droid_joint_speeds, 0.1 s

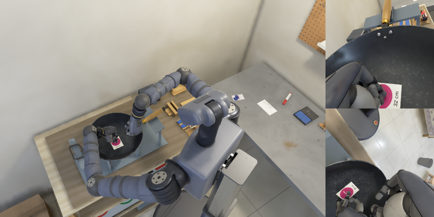R joints 85 19 -79 111 -98 79 98, 455 52 320, 68 22 -70, -73 32 -61, 4, tips 15 33 124, 16 60 125, 6 44 74, -10 40 66, -21 40 59. L joints 59 27 -67 69 98 -69 -45, 548 75 130, -25 -5 -97, -20 98 0, 0, tips 21 -44 80, 18 -45 124, 6 -44 74, -10 -40 66, -22 -39 60. Torso joints 772. Base. Camera -169 549 1478, 39 -49 -78, -77 -64 2

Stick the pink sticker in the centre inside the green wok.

[0.00, 0.00, 0.00, 0.00, 0.00, 0.00, 0.00, 0.96, 0.000, 0.000, 0.000, 0.000, 0.000, 0.000, 0.000, 0.000, 0.000, 0.000, 0.000, 0.000, 0.000, 0.000, 0.000, 0.00, -0.02, 0.00, -0.02, -0.01, 0.00, 0.00, 1.00, 0.000, 0.000, 0.000, 0.000, 0.000, 0.000, 0.000, 0.000, 0.000, 0.000, 0.000, 0.000, 0.000, 0.000, 0.000, 0.000, 0.000, 0.000, 0.00]
